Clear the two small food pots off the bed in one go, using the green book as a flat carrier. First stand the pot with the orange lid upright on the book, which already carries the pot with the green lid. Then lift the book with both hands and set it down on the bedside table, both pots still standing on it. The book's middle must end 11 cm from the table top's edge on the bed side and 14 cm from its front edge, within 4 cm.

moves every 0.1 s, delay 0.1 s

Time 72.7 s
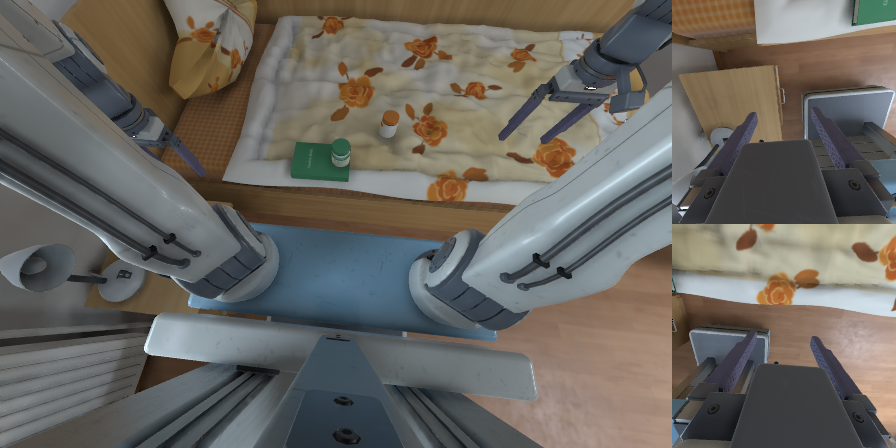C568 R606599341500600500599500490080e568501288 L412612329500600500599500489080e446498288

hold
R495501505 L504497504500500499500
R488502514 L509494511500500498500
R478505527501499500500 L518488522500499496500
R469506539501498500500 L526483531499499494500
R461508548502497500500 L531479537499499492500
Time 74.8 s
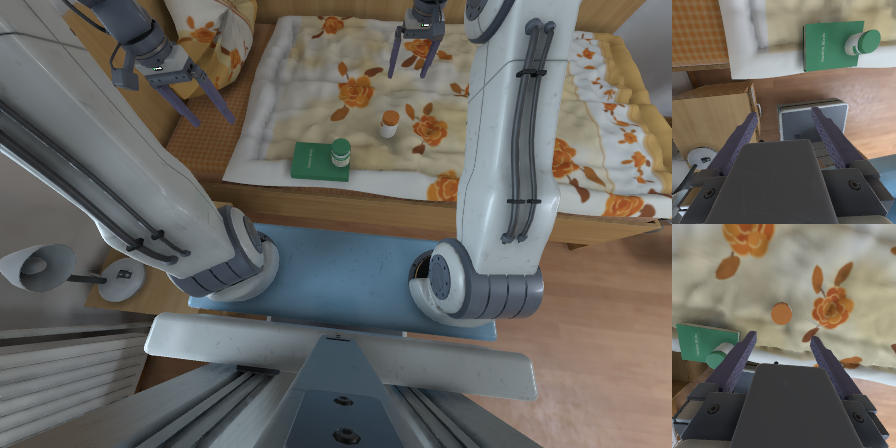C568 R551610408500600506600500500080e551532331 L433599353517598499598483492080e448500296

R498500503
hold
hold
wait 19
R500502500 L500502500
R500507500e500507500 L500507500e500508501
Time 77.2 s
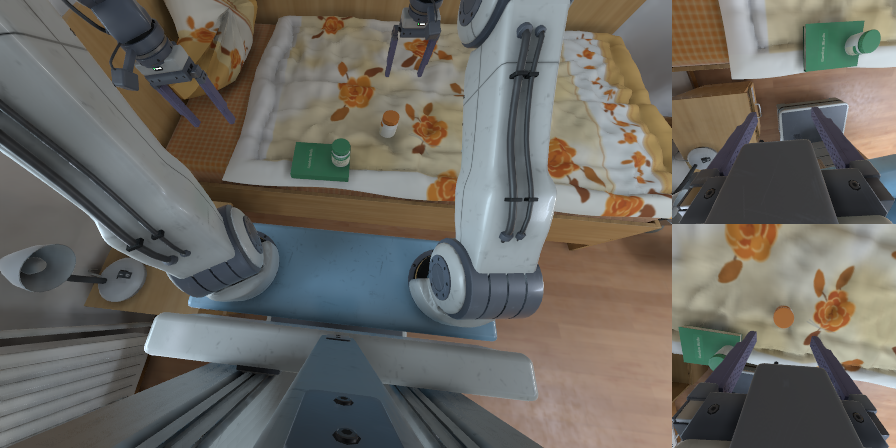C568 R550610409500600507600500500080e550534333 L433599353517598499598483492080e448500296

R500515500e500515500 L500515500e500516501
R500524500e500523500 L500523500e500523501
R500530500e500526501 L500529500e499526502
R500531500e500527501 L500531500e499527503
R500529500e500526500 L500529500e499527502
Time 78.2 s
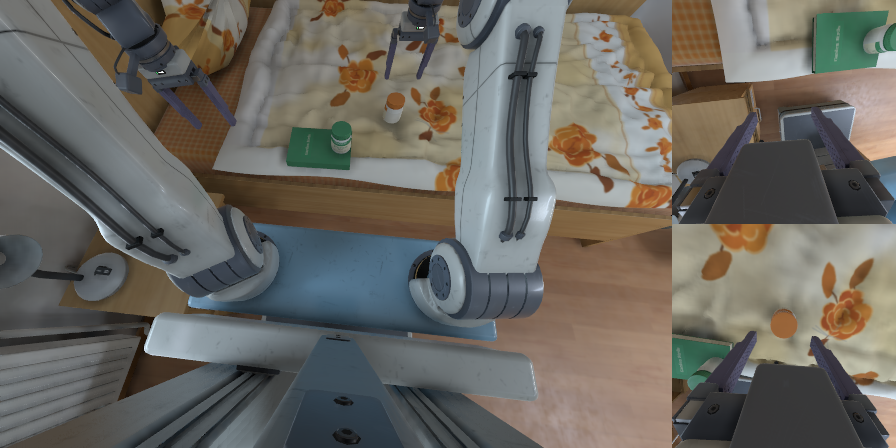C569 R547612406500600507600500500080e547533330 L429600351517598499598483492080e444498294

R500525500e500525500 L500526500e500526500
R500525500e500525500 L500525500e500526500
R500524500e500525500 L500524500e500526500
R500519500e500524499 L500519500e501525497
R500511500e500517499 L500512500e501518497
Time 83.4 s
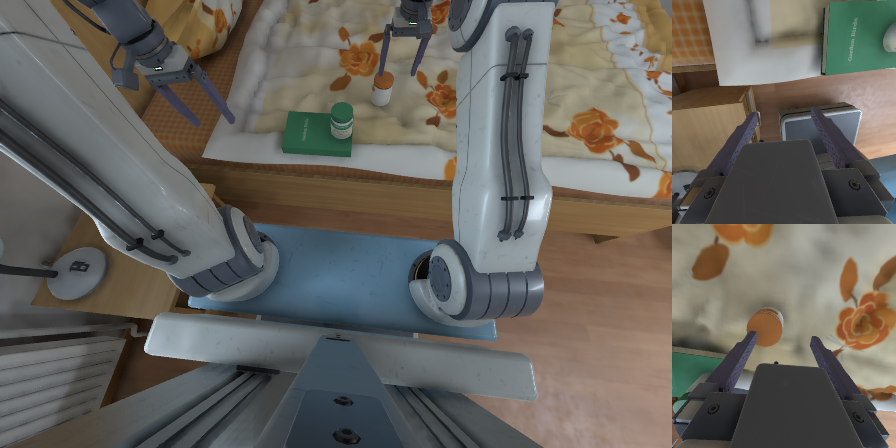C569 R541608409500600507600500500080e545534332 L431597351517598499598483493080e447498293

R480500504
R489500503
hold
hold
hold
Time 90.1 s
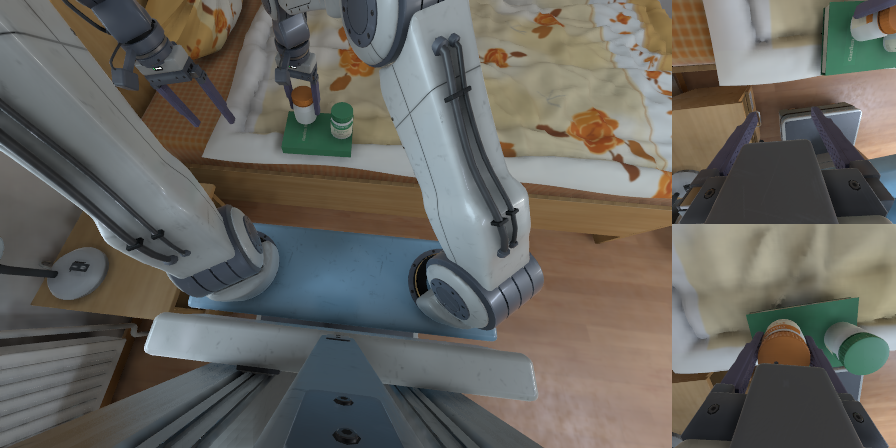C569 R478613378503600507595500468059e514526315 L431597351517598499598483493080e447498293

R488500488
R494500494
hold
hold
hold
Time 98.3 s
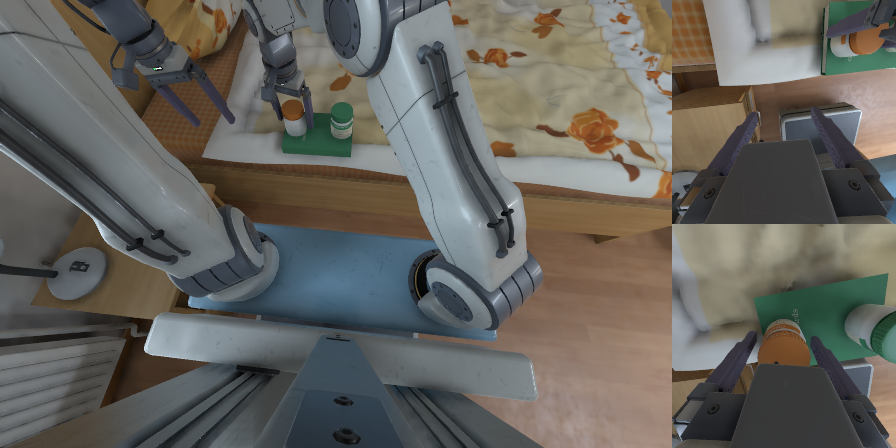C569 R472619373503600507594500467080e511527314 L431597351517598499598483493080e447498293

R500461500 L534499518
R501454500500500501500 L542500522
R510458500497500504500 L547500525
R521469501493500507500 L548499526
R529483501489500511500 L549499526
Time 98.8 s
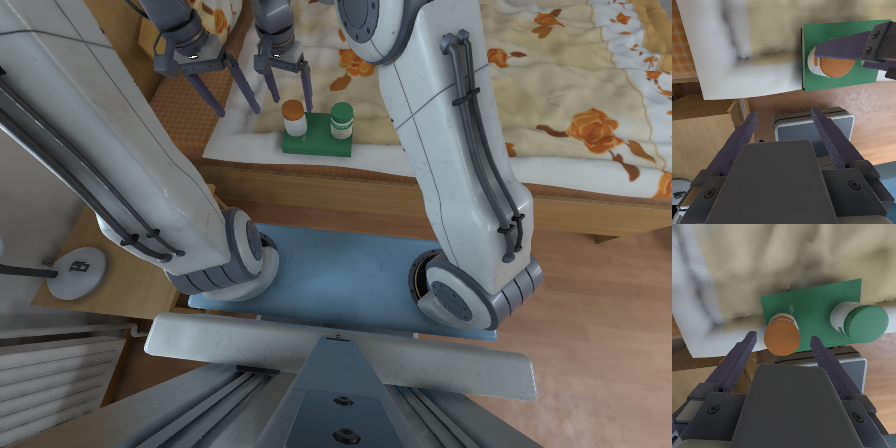C569 R475602373499600504594502467080e515521312 L448597360517599499598483493080e451499298

R532492500486501514500 L549499526
R532497500485501516500 L550499526
R532498500484501517500 L548502525
R533499500484500517500 L538515520
R533498500484500518500 L526531514
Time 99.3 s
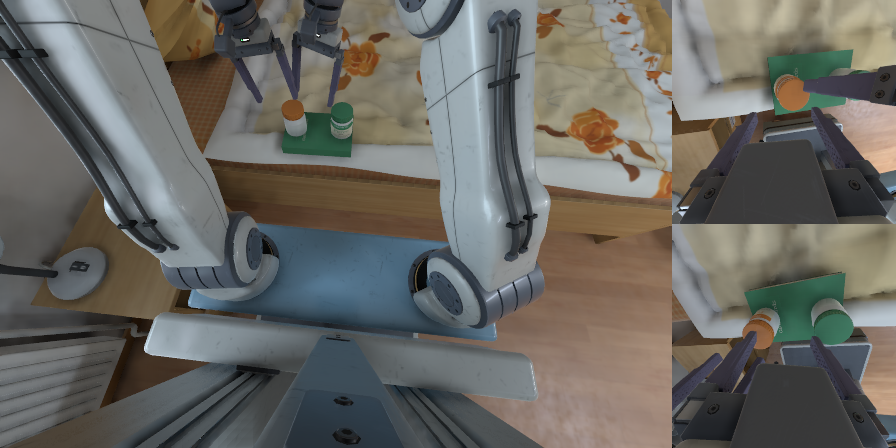C569 R489600373476596482592516464080e528521318 L469598371517599499598483493080e458502306

R533498500484501518500 L514545508
R533497500484501517500 L506551503
R533497500484501517500 L501550500
R533496501484500517500 L500544500
R533496501483500517500 L499535500
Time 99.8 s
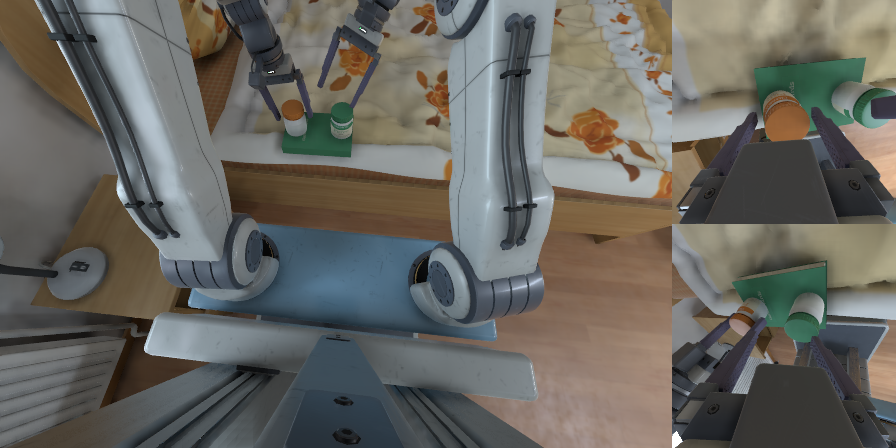C569 R503598374453580462585530457080e541528328 L472618373517598498598483493080e459508317

R533496501483500517500 L500525500
R533498501484501517500 L500514500
R530503501485501516500 L500506500
R518517501488501513500
R504533501491500509500
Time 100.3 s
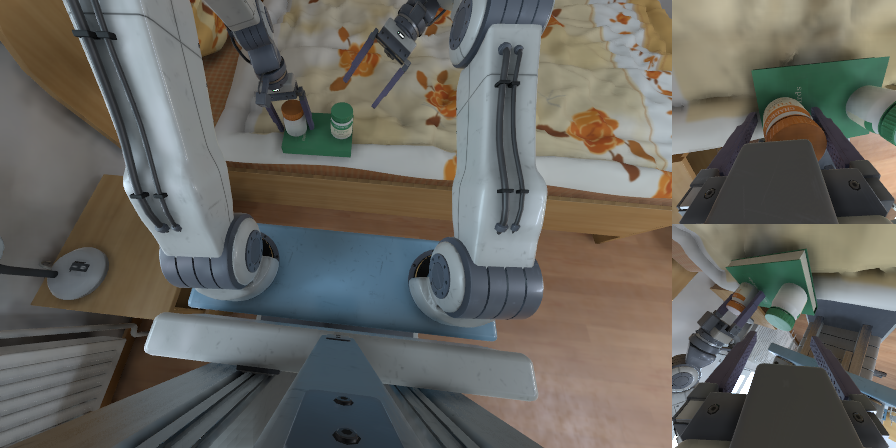C569 R515598374437558448577538449080e552542336 L472624373517598499598483493080e459511320

R491545501
R486550501
R482546501
R480539501
R480527501
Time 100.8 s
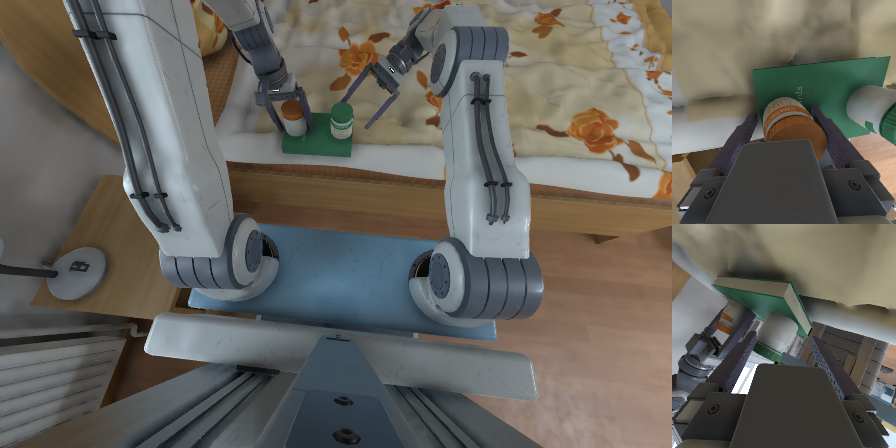C569 R511616375434550444575540447080e552558341 L472624373517599499598483493080e459511320

R482516501
R488508501
R494502501
hold
hold
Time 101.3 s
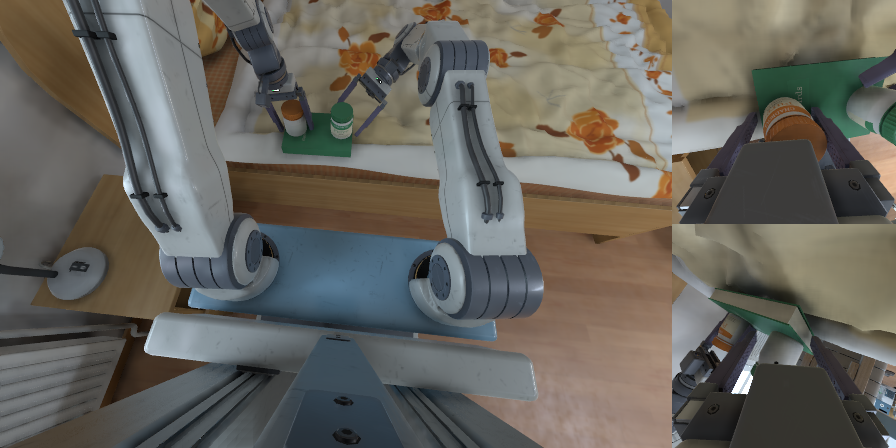C569 R506622375434551444575540447080e548563342 L472624373517599499598483493080e459511320

hold
R500500500
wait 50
R498500500 L502500499
R496500500 L504500499
R494500500 L506500499
R493500500 L507500499
R493499500 L507499499
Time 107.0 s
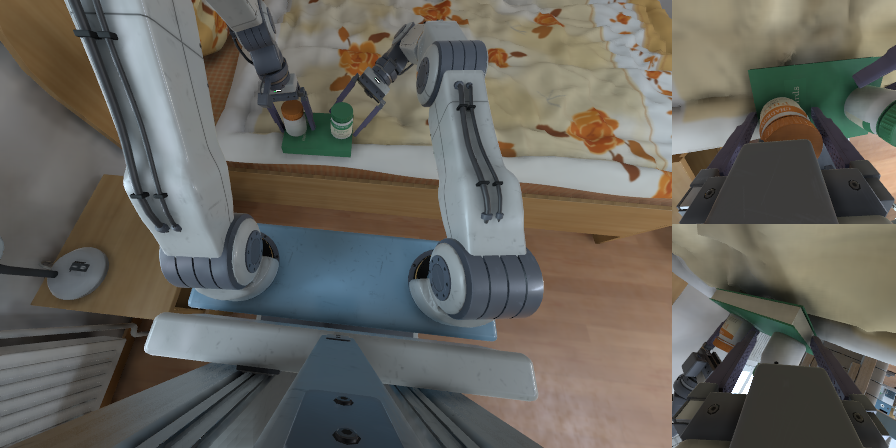C569 R505622375434551444575539447080e548563342 L473624372517599499598483492080e460511320

R491497500 L508498499
R491494500 L508496499
R491490501 L508492500
R491485501 L507486500
R491482501 L507482500
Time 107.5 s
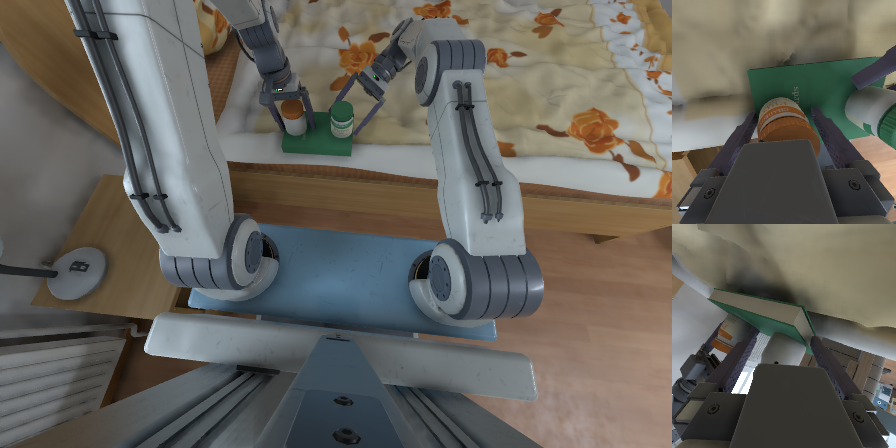C569 R505620375437552443577538449080e547562342 L474623372515599499599485492080e461510319

R491481501 L507481499
R491482501 L507483499
hold
R491492501
hold
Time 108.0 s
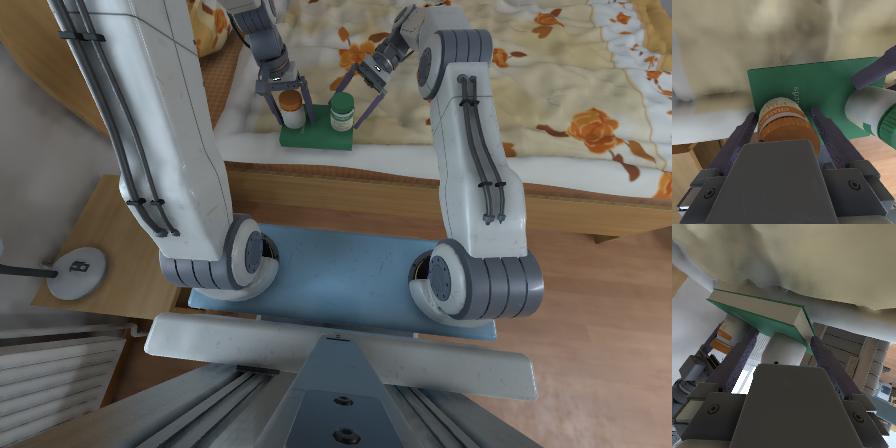C569 R505615375437552443577538449080e547559341 L474617372515599499599485492080e460508316

R491497501
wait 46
R482498497 L499498495
R472498493 L488498491
R457497486500504503500 L473498485499501497500
R447497482 L463498482
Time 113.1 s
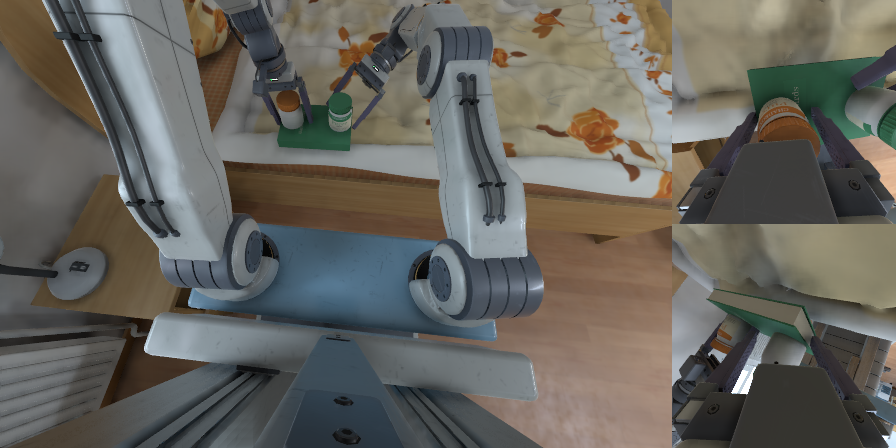C569 R501615373437552443577538449080e544555340 L470617371515599499599485492080e458507315

R438497477500505503500 L454498478499502497500
R433497475500505503500 L449499476500502497500
R430497474500505503500 L446499474500502498500
R430497473500506503500 L446499473499502498500
R430497473500506503500 L446499473499503498500
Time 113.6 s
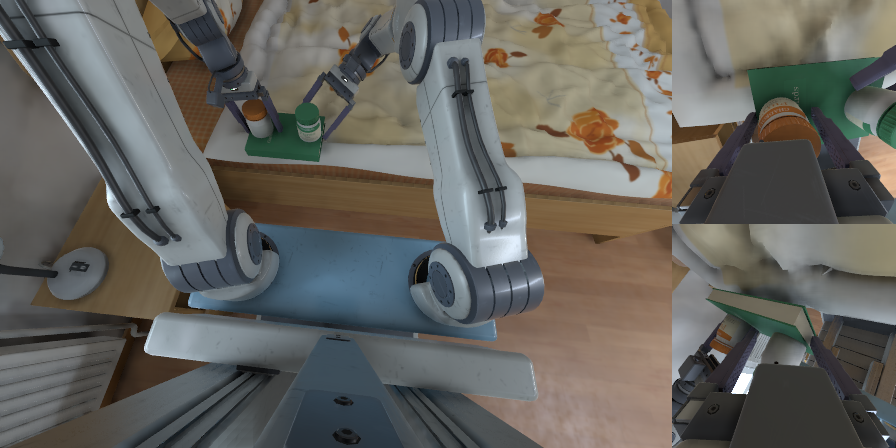C569 R481615364435552445576538447080e534547336 L450617363515599499598485489080e450504310

R430496473500506503500 L446499473499503497500
R430496473500506503500 L446500473499503497500
R430496473500506503500 L446500473499503497500
R430496473500507503500 L446500472498503497500
R430496474500507503500 L446500472498503498500
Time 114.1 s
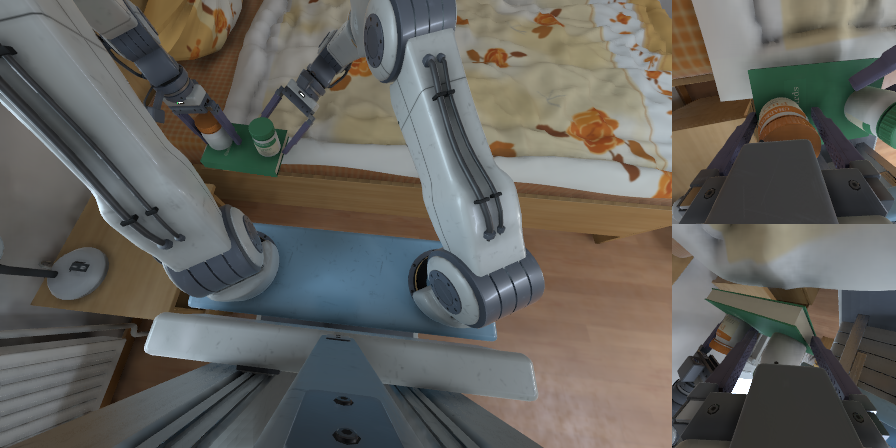C569 R452615351433552448573537443080e518540328 L421617352515599499598485484080e437504305

R430496474500507503500 L446500472498503498500
R431496474501507503500 L446500472499504497500
R431496474501507503500 L446500472499504497500
R431496474 L447500472499503497500
R431499474500506503500 L447503472498503497500
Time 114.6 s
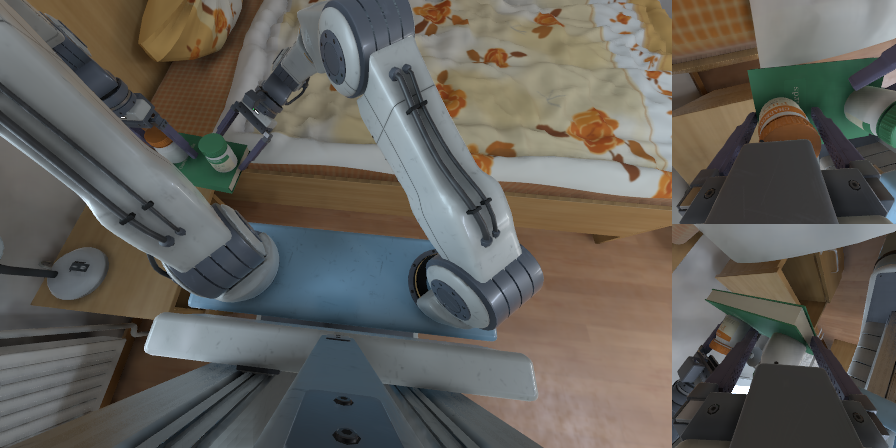C569 R426615339430552452570538439080e505540320 L395617342515599498597485479080e424508302

R432503475500506503500 L448508472498503497500
R434511476500506503500 L450517473
R436519478500506503500 L452524474499502497500
R439527479 L455532475499502497500
R442531480501506503500 L458536477
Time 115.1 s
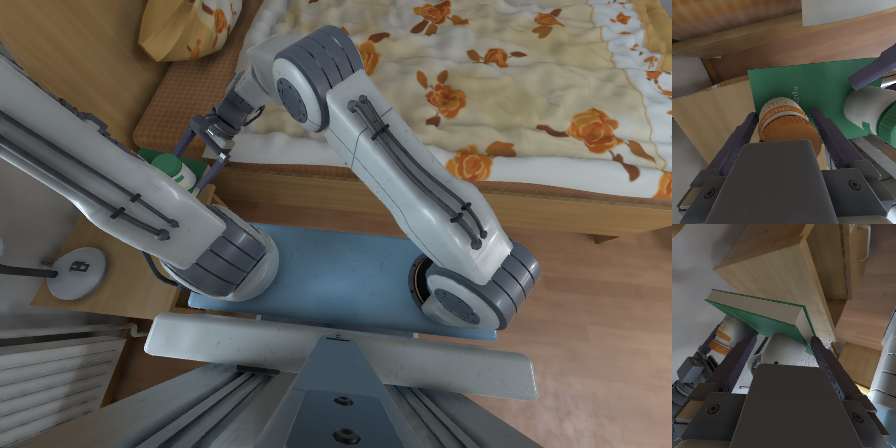C569 R401621328428552455567538436080e491551314 L370622332515599497596485475080e409517301

R447531483 L463537478498501497500
R452529485 L467536480498501498500
R461527489500504503500 L476533484
R470525493 L485531488499501497500
R480521498 L495527492
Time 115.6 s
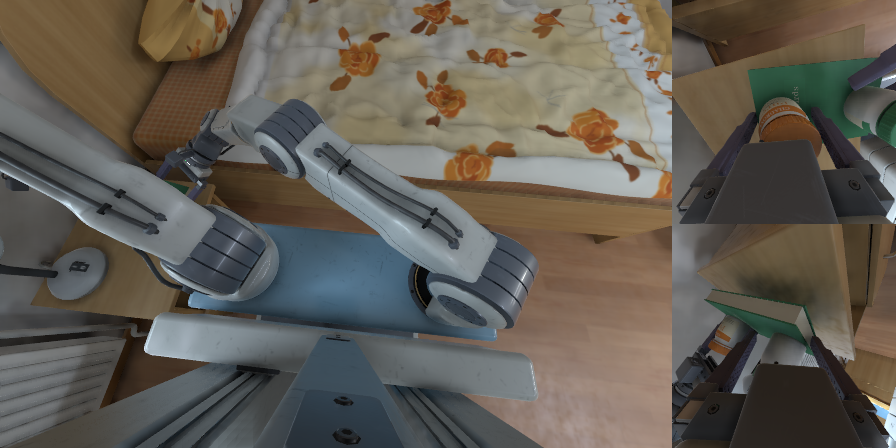C569 R385635321427552456566538435080e484568310 L354636325514599496595485473080e397529301

R487516501 L502523494499500497500
R491510503 L506516496
R492505503 L508511497
R492501504 L508507497
R493500504 L508505497
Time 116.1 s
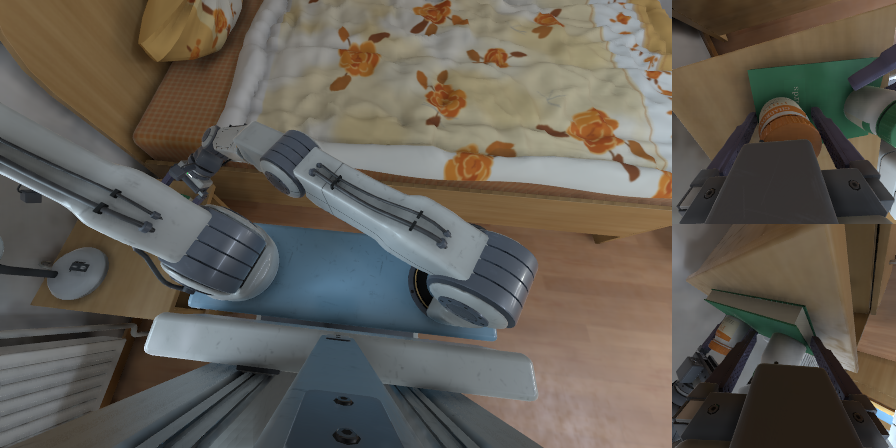C569 R381643319427552456566538435080e482579308 L350645324514599496595486473080e393535301

R493501504
hold
hold
hold
hold
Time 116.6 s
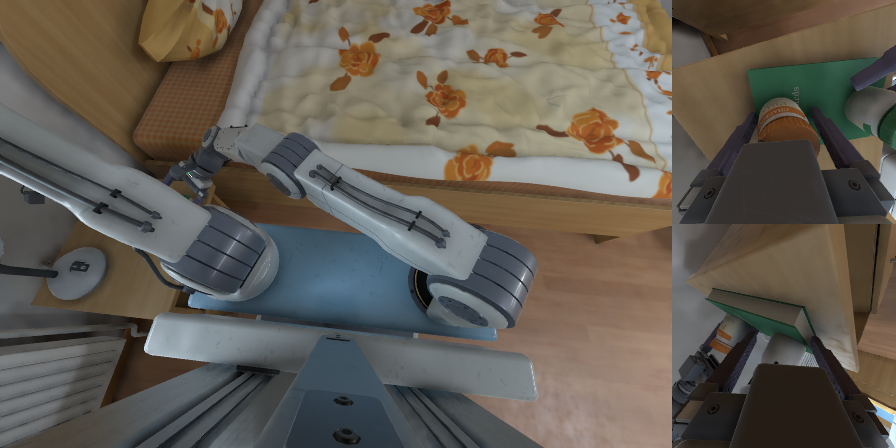C569 R381643319427551456566537434080e482580309 L350645324514599496595486473080e393536301

hold
hold
hold
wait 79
R496500503 L505501498
R499500502 L502501499
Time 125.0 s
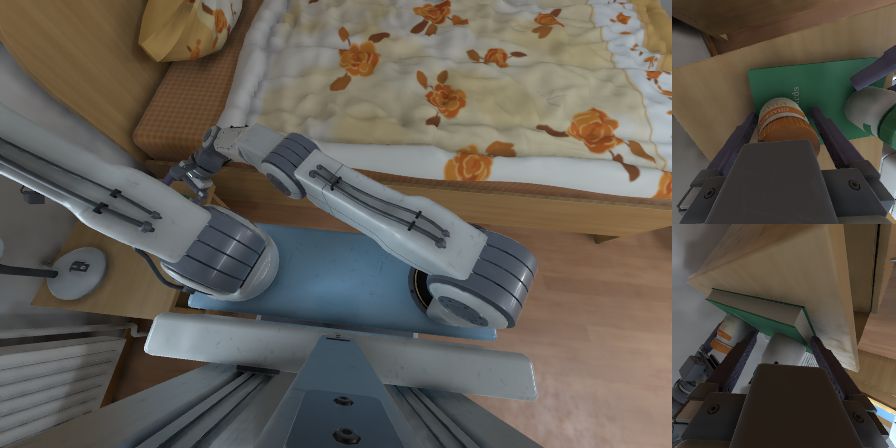C569 R381643319426551456566537434080e482580309 L350645324514599496595486473080e393536301

R502500501 L499501500
R506499499 L496499501
R513498498 L496490501
R519494497 L496477501
R526489500 L498462500
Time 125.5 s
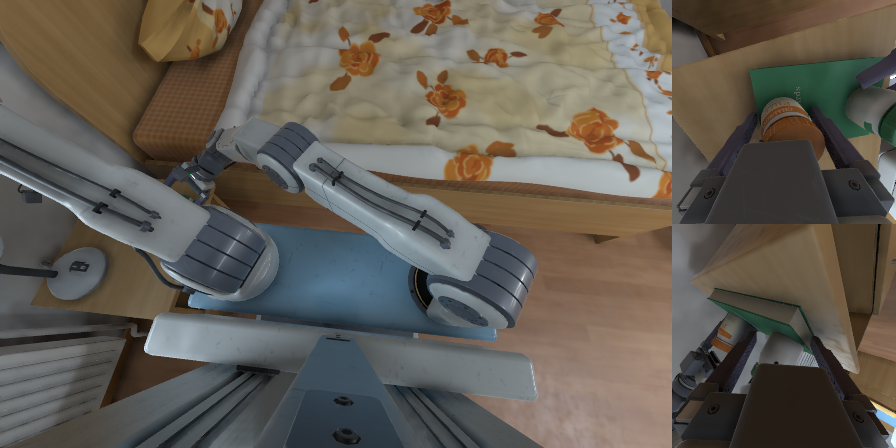C569 R383643319425551458563539433080e482574309 L349645324517598495595483473080e392538302

R530484504 L498453500
R530482507 L499449500
R527483508 L500451500
R521486507 L501457500
R515489505 L501464500
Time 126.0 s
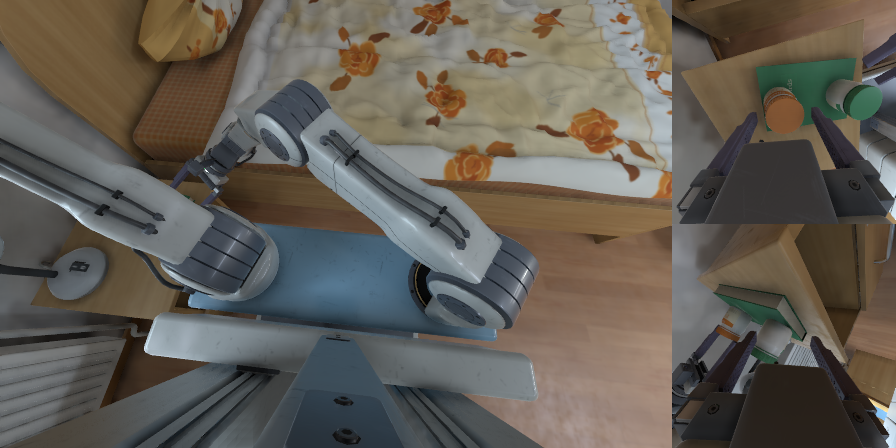C569 R395637321424550459563540433080e487558311 L349626324517599495595483473080e396529299

R509494503 L501473500
L501480500
L501488500
hold
hold
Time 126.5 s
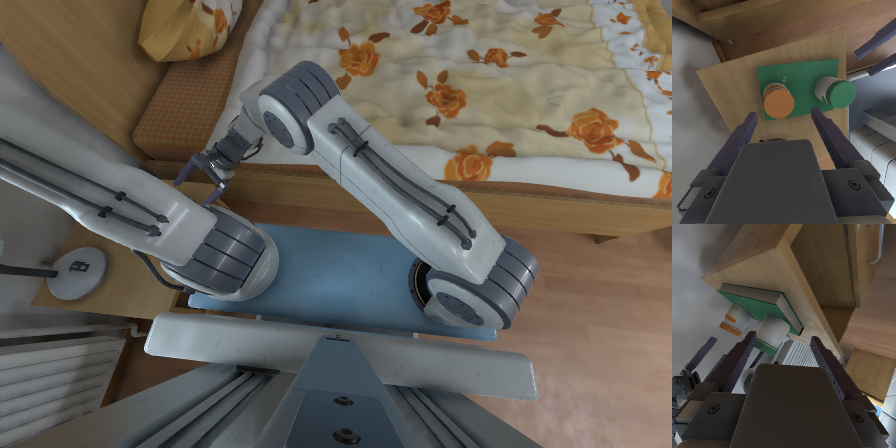C569 R399634322424551458563540433080e489554312 L349614324517598495595483473080e400524298

hold
hold
hold
hold
hold
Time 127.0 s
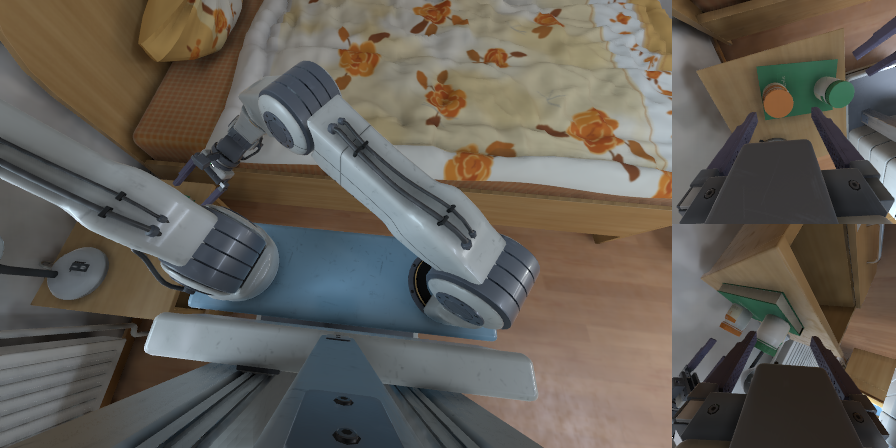C569 R399634322424551458563540433080e489554312 L349614324517598495595482473080e400524298

hold
hold
hold
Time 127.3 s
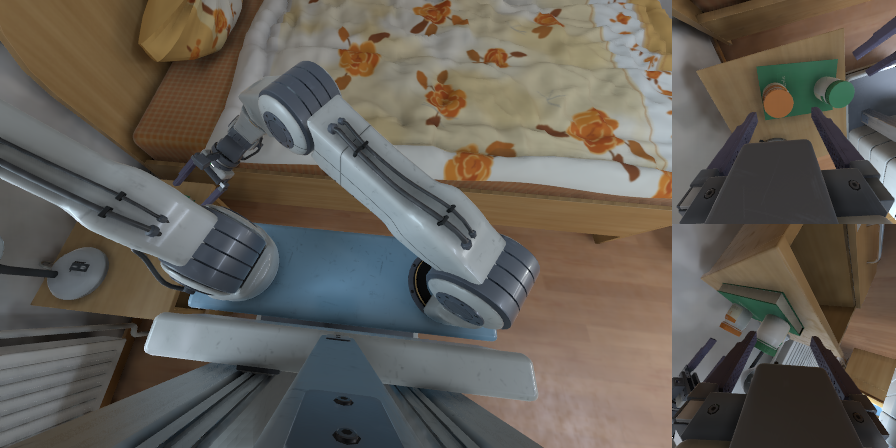C569 R399634322424551458563540433080e489554312 L349614324517598495595482473080e400524298

hold
hold
hold
hold
hold
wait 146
done
